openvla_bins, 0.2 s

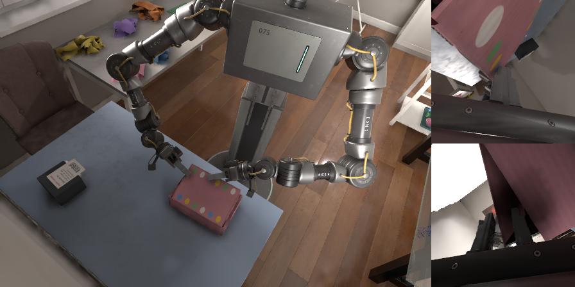R -106 117 1041, 72 64 -27, 8 31 95, 26. L -16 126 1008, -91 20 36, -37 -1 -93, 0. Base. Camera 1016, 10 -60 -79

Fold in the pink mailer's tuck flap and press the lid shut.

120 124 132 128 128 128 61 128 128 128 128 128 128 0 128 128 128
